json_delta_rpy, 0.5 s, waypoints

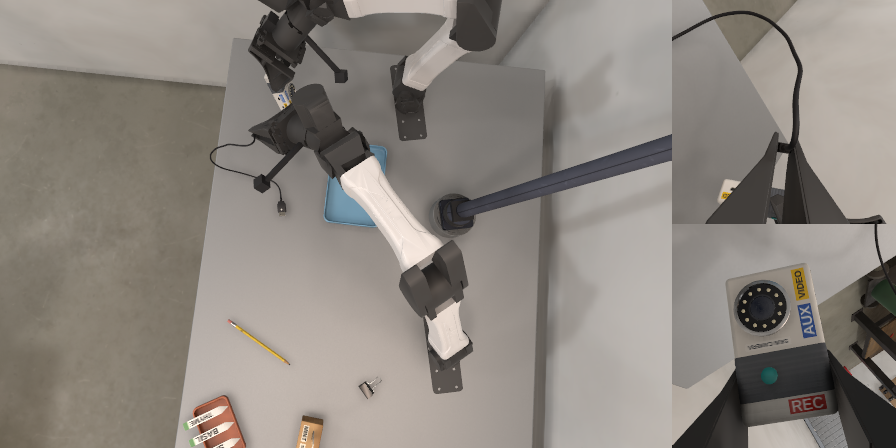R 363 -327 982, 61 15 -78, 27 88 39, 60. L 420 -189 1036, 63 -51 -59, 28 -56 78, 10. Camera 306 118 1845, -3 -13 -99, -99 11 2

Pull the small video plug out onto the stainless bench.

{"right": {"position": {"x": -3.8, "y": 6.2, "z": -0.5}, "rotation": {"roll": 2.9, "pitch": 1.4, "yaw": -1.5}, "grip": 0.66}, "left": {"position": {"x": -5.1, "y": -2.8, "z": -5.6}, "rotation": {"roll": -2.0, "pitch": 2.8, "yaw": -0.2}, "grip": 0.00}}
